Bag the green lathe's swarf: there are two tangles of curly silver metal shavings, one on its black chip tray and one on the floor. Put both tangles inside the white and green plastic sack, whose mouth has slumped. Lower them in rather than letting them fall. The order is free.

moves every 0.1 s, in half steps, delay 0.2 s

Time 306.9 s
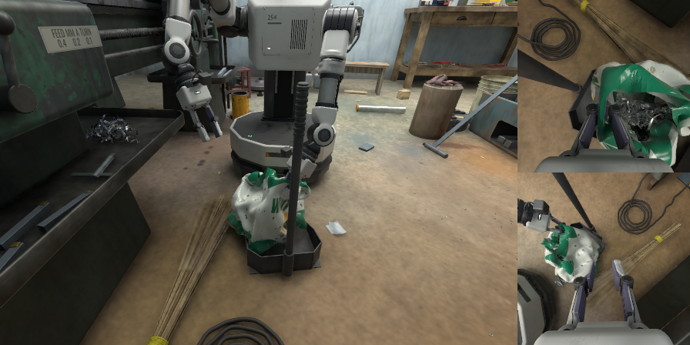C531 R460566409531585458424496435030e448457482 L520619412449580468447500585001e559505462

R317470564505544560500
R338478598523542556500
R369490625538538546500
R402492632545530535500
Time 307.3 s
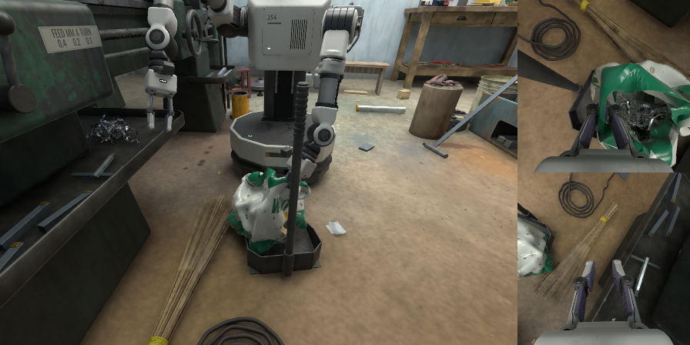C531 R426560414487585449417463459030e437450491 L519619412449580468447500585001e559505462

R434494622543524523500
R458494601537516514500
R480496567527510509500
R492498535
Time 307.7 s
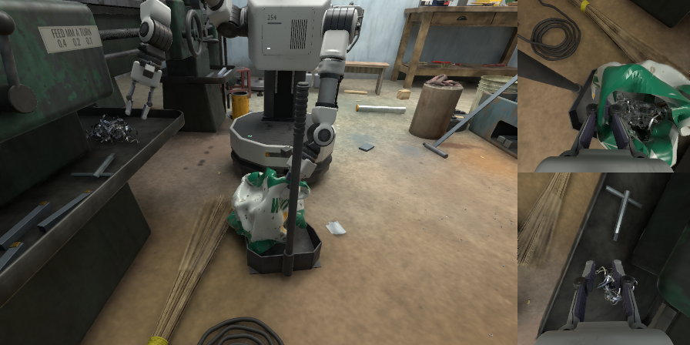C531 R408559437463590476418457463030e429446498 L519619412449580468447500585001e559505462

hold
hold
hold
hold
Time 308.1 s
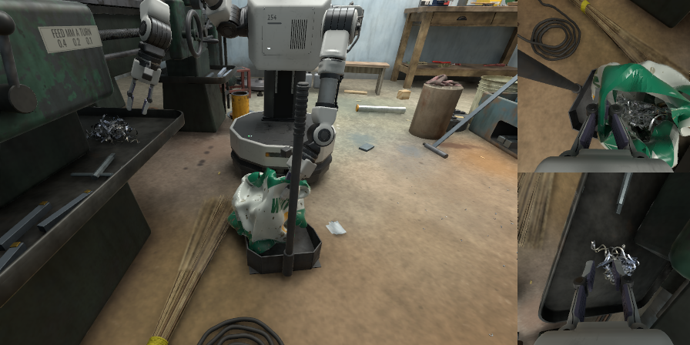C531 R406559443460591486418458462030e429446498 L519619412449580468447500585001e559505462

hold
hold
R503496501
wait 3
L501498502
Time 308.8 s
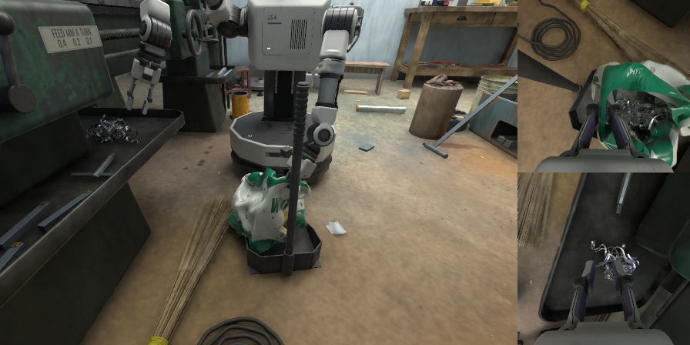C531 R407559443460591486418458462030e429446498 L519619412449580468447500585001e559505462

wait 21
R494510489496500500470
R487526477489498498500
R478544463480496499500
R472552459478496498500
